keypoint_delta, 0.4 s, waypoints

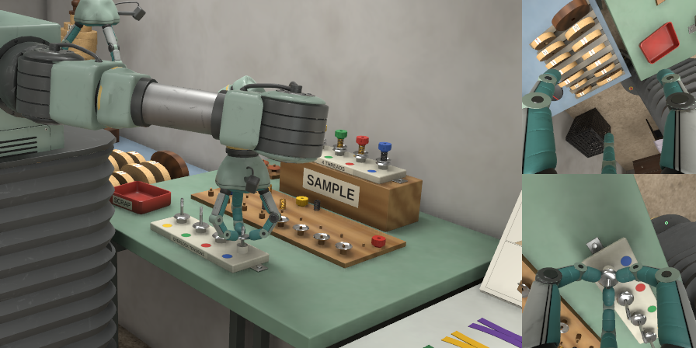R -12 518 1275, 2 99 -11, -95 6 31, 23, tips 0 -21 132, 17 9 132, -16 9 132. L -344 299 1701, 0 100 0, 67 0 -75, 142, tips 0 82 147, 71 -41 147, -71 -41 147. Base. Camera 559, 1 30 95, 100 -4 0

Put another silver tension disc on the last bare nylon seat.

R501504497484502512511499503t500503499i496498497m503498499 L500500501 B500500500
